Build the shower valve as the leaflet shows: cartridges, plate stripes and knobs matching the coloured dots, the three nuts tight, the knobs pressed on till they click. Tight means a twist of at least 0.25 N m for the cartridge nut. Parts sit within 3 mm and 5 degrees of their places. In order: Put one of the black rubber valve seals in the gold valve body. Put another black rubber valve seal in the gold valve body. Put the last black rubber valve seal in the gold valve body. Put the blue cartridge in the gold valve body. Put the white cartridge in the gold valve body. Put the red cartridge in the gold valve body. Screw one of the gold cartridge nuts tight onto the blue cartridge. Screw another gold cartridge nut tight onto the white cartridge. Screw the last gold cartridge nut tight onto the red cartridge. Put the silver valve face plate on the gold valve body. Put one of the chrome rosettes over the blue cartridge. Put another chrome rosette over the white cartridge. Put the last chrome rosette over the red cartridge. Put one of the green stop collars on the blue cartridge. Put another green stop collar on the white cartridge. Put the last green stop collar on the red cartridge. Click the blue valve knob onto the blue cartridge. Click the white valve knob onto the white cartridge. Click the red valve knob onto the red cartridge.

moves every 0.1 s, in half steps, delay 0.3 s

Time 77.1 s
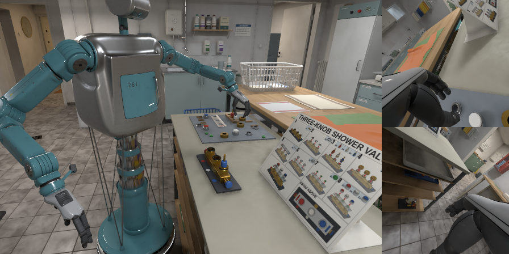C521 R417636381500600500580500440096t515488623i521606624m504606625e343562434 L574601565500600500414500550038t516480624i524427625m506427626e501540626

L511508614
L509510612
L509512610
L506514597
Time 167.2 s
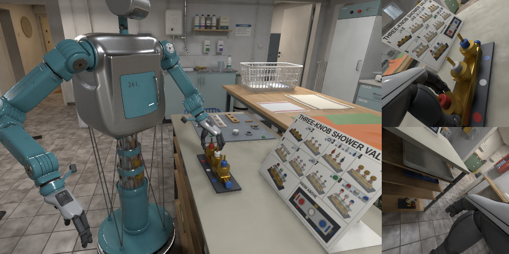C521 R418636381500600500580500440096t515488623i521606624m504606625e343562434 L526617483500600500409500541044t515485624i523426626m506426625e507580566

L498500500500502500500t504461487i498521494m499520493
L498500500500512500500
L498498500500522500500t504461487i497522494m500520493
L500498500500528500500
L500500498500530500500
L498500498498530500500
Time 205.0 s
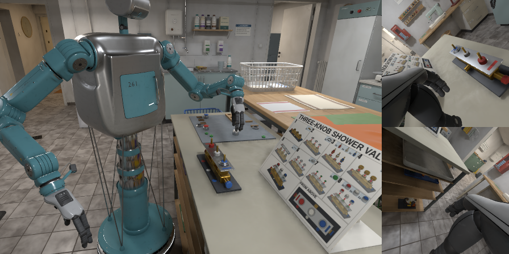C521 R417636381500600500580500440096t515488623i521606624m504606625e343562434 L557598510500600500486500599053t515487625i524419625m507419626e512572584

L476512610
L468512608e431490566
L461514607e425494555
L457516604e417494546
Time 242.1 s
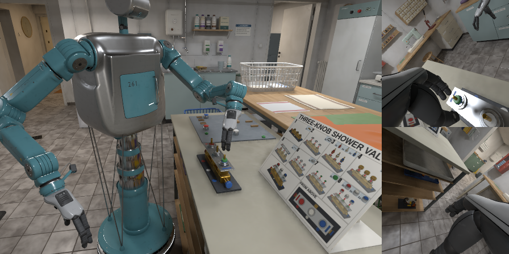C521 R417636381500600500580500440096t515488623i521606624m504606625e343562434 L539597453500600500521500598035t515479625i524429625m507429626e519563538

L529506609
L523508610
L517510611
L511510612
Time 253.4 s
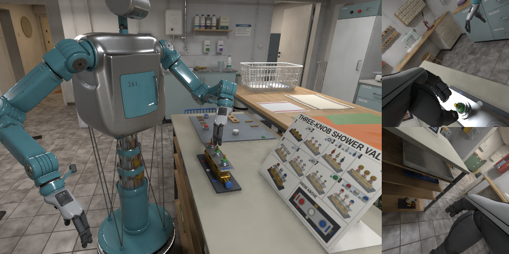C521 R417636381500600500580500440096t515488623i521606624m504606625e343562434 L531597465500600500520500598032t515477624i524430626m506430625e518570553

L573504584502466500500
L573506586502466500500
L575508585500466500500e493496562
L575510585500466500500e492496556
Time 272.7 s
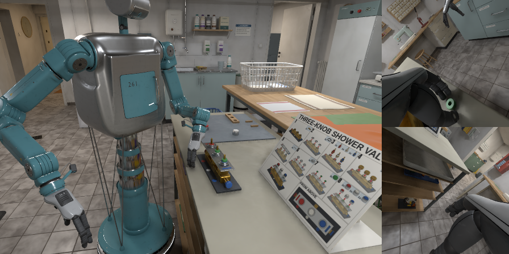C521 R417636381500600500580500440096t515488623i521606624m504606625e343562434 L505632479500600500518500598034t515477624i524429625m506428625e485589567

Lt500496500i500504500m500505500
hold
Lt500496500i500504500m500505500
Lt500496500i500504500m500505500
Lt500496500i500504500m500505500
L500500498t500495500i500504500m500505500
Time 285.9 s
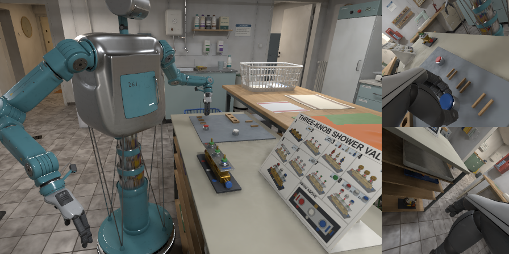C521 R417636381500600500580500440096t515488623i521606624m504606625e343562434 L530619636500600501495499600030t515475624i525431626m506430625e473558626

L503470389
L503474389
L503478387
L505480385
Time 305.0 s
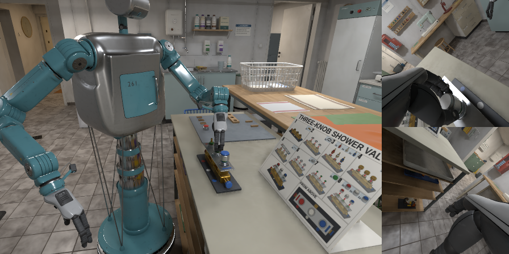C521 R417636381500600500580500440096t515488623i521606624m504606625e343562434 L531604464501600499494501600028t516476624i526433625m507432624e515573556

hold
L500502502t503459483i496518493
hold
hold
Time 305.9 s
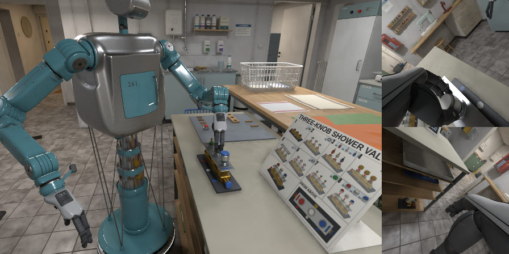C521 R417636381500600500580500440096t515488623i521606624m504606625e343562434 L531604464501600499494501600028t516476624i525433625m507433625e515573556

hold
L500496500t502470490i498515496m499514495
Lt501490498i499506499m500505499
Lt500501500i500500499m501500500
L500494500t500501500i500499500m501499500
L500492500t500501500i500498500m500499500
L500484500t500502499i500498500m500498499
L500474500t500506499i499495499m500495499
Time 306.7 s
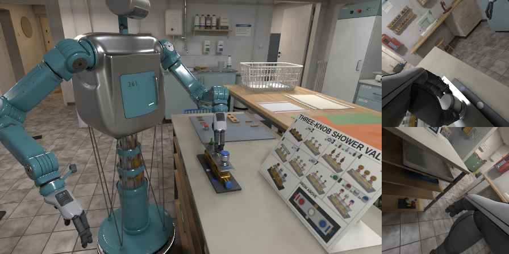C521 R417636381500600500580500440096t515488623i521606624m504606625e343562434 L530604464501600499494501600031t516478625i525432625m506431625e515573556

L500462502t500510500i499490500m500489500
L503454504t500507500m500491500
L509466515t499503500m500495500
L518484533500502502500m500499500
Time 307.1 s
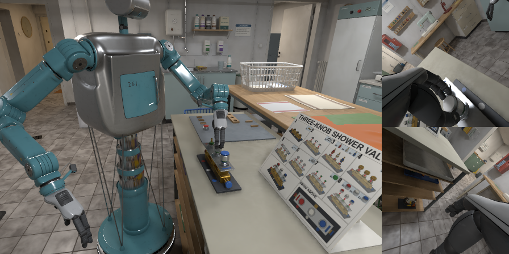C521 R417636381500600500580500440096t515488623i521606624m504606625e343562434 L531601464501600499494501600036t516480624i525429625m506429625e516572555

L531494557500504502500
L542498580500504500500
L544502593500506500500t500499500
L544504602502506502500
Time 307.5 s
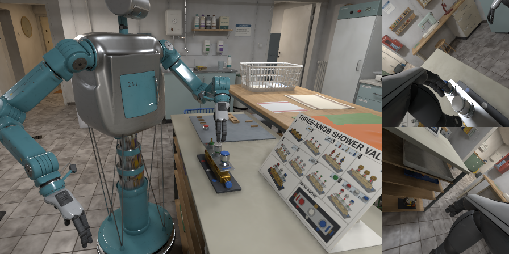C521 R417636381500600500580500440096t515488623i521606624m504606625e343562434 L532594466501600499494501600053t515487624i524420625m506419625e519570557

L538504605502506502500
L534506605500506500500
L526508607500506500500
L521508610502506502500
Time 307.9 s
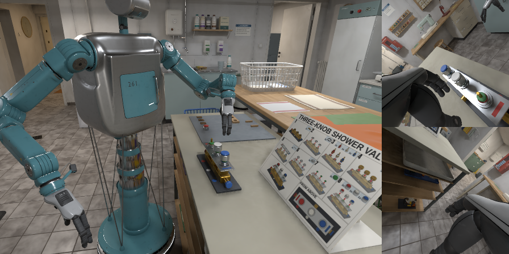C521 R417636381500600500580500440096t515488623i521606624m504606625e343562434 L541593486500600500499500600052t515487624i524420625m506419625e521567574

L513508612502506502500
L507510611500506500500e468460591
L499514610500506500500e462456589
L493516611500506502500e459448583
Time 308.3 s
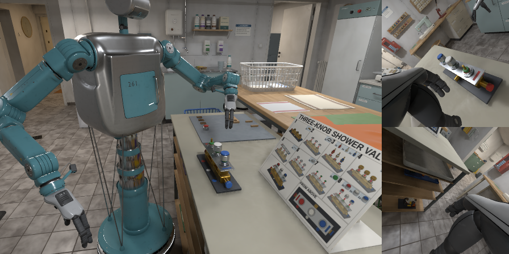C521 R417636381500600500580500440096t515488623i521606624m504606625e343562434 L547595509500600500503500600052t515487624i524420625m506419625e518561595

L484516609502508502500e453448576
L478516608502508500500e441464566
L469520606502506500500e427488555
L465522604502506502500
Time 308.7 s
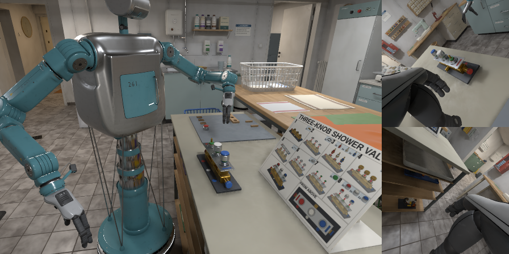C521 R417636381500600500580500440096t515488623i521606624m504606625e343562434 L547597533500600499507501600052t515487624i524420625m506419625e510551614

L459526604502506502500
L454528600502506502500
L447534598502504502500
L446540590502504502500
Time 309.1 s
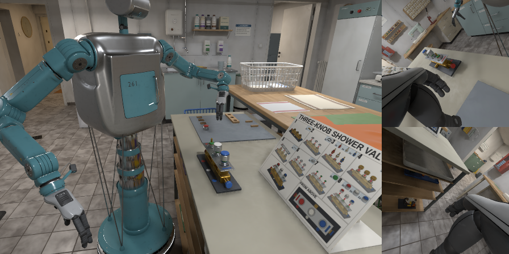C521 R417636381500600500580500440096t515488623i521606624m504606625e343562434 L542600552501600499512501599052t515487624i524420625m506419625e495548626

L451550576502504502500
L460554558502504502500
L474548533
L488534512
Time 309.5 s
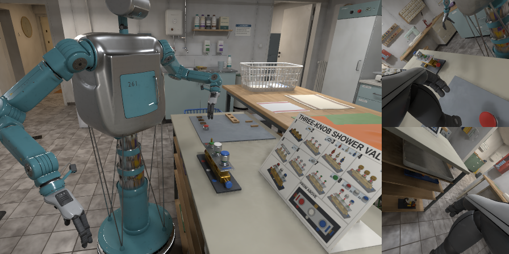C521 R417636381500600500580500440096t515488623i521606624m504606625e343562434 L531607575500600499516501599052t515487624i524420625m506419625e476550630

L498518502
hold
hold
hold
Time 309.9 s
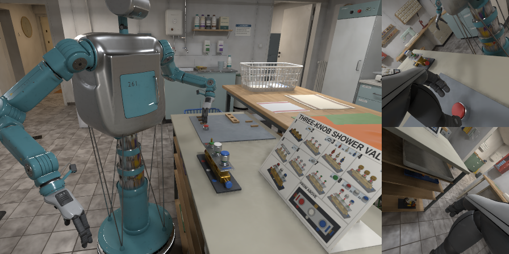C521 R417636381500600500580500440096t515488623i521606624m504606625e343562434 L525616583500600500518500598052t515487624i524420625m506419625e469552630

L500506500
L502512500
L504524499
L506532499
L506536499
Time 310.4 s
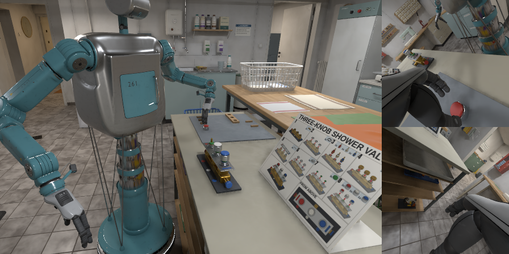C521 R417636381500600500580500440096t515488623i521606624m504606625e343562434 L525618583500600500518500598052t515487624i524420625m506419625e470553630

L502536500
L500528500
L500518500
L500508500
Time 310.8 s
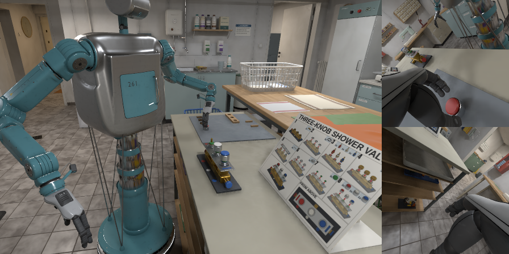C521 R417636381500600500580500440096t515488623i521606624m504606625e343562434 L526624583500600500518500598052t515487624i524420625m506419625e471555628

hold
hold
Lt500497500i500503500m500502500
Lt500495500i500505500m500505500
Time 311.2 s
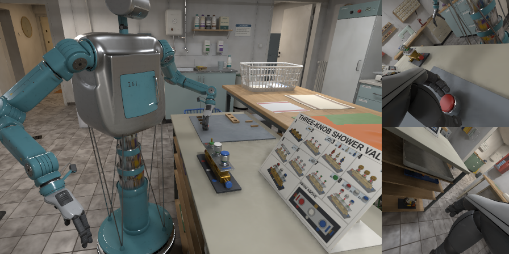C521 R417636381500600500580500440096t515488623i521606624m504606625e343562434 L527628583500600500518500598052t515487624i524420625m506419625e472557627

Li500505500
Lt500496500i500505500m500504500
Lt500496500i500505500m500504500
Li500505500m500504500
Lt500497500i500505500m500504500
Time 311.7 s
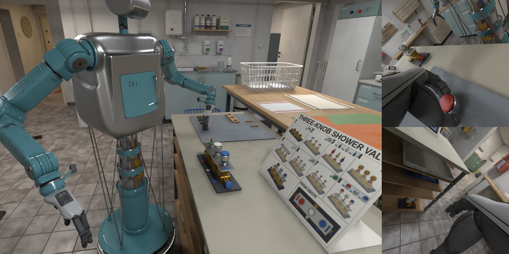C521 R417636381500600500580500440096t515488623i521606624m504606625e343562434 L526628583500600500518500598043t515482624i524425625m506424625e472557627

Lt500496500i500505500m500504500
Lt500501500i500501500m500504500
Lm500504500
Lt500496500i500503499m500501500
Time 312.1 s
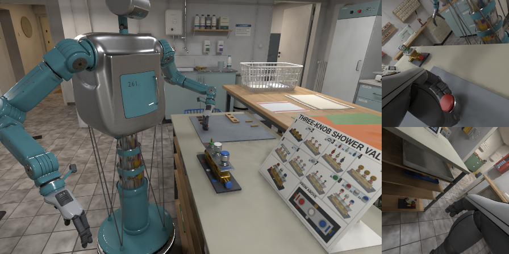C521 R417636381500600500580500440096t515488623i521606624m504606625e343562434 L526628583500600500518500598035t515479624i524430626m506429625e472557627

Lt501488498i499507499m500502499
Lt501485497i499508498m500503498
Lm500504498
L500498500t501487497i499508498m500505498
L500486500m500505499
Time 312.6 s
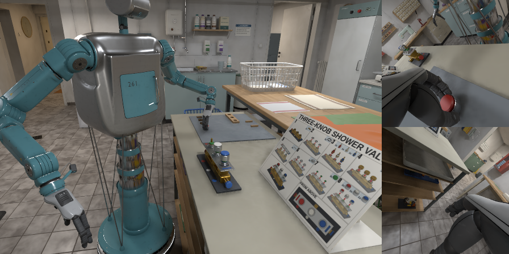C521 R417636381500600500580500440096t515488623i521606624m504606625e343562434 L526628583500600500518500598033t515480624i524432625m506431625e472557627

L502468498
L512446486e510478512
L523430469e525476512
L537428446e547482503
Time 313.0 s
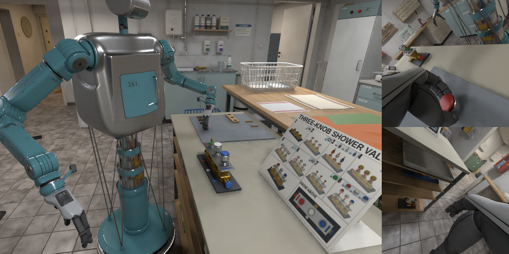C521 R417636381500600500580500440096t515488623i521606624m504606625e343562434 L526627583500600500518500598031t515478624i524432625m507431624e471557627

L547436428e566488494
L551446415e581488487
L550454409
L545462402t502486497i499509498m499506498
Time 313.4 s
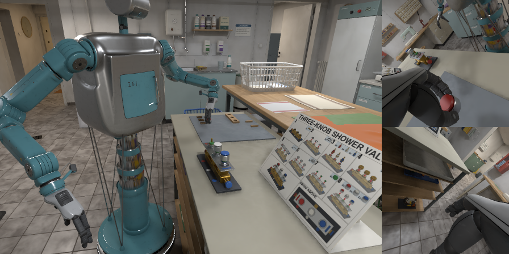C521 R417636381500600500580500440096t515488623i521606624m504606625e343562434 L531614577500600501518500598031t515478624i524432625m507431625e476552629

L537466397t502484497i499510498
L529470395t502482496m500507497
L522472392t502481496i498511497m500507498
L511476388
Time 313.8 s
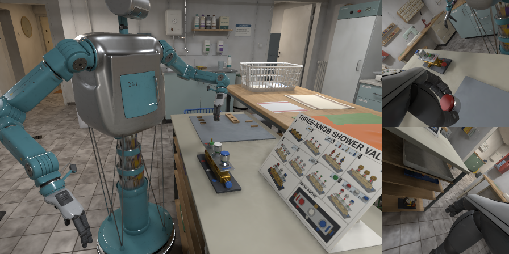C521 R417636381500600500580500440096t515488623i521606624m504606625e343562434 L541604558499600501518499598031t515478624i524432625m506432625e495549625

L501478386
L488482384
L480482386
L469486390
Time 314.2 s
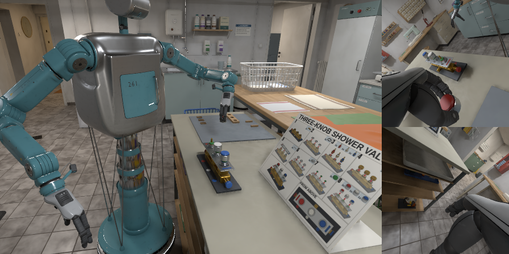C521 R417636381500600500580500440096t515488623i521606624m504606625e343562434 L546598535500600501518499598030t515477624i524432626m506432625e511549614

L461488393t502484496i499510497m500506498
L452490397t502483496i499511497m500507498
L446492400t502484496i499510497m500506498e502536416
L445496413t501486497i499509498m500505498e496532423
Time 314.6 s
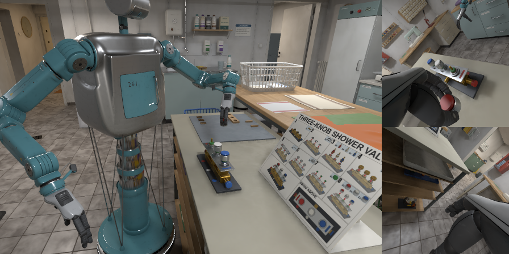C521 R417636381500600500580500440096t515488623i521606624m504606625e343562434 L542595512500600501518499598030t515477624i524432626m506432625e518559597

L447498427t501487497i499508498
L462504450
L478512472
L492522489
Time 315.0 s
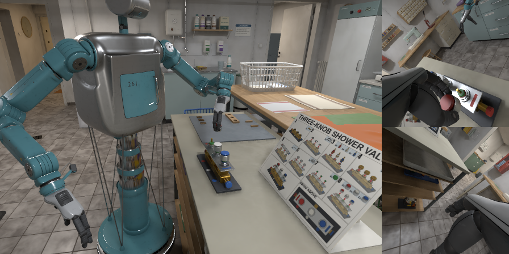C521 R417636381500600500580500440096t515488623i521606624m504606625e343562434 L532593491500600501518499598031t515478624i524432625m506432625e520566579

L497526496
L498516500
hold
L500500500
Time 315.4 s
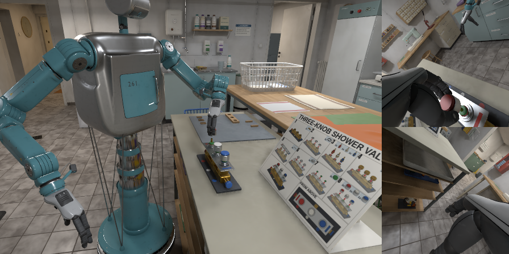C521 R417636381500600500580500440096t515488623i521606624m504606625e343562434 L526596483500600500518500598031t515478624i524432625m506432625e519569573

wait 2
L502500500
L502502500
L502506498
L500510498
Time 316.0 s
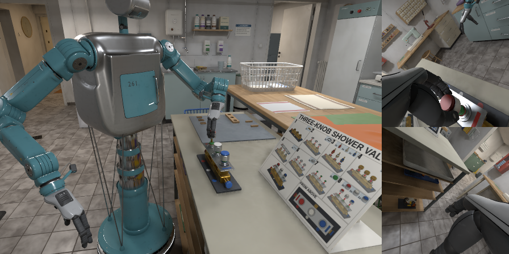C521 R417636381500600500580500440096t515488623i521606624m504606625e343562434 L526598483500600500518500598031t515478624i524432625m506432625e518570573

L500512500
L500512502
L500514500t502485497i498509498
L500512500t502486497i498508498m500504499
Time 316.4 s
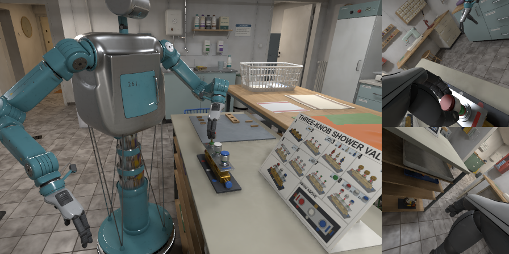C521 R417636381500600500580500440096t515488623i521606624m504606625e343562434 L526599483500600500518500598031t515478624i524432625m506432625e518570573

L500512500
L502512500
L500512500
L500510500
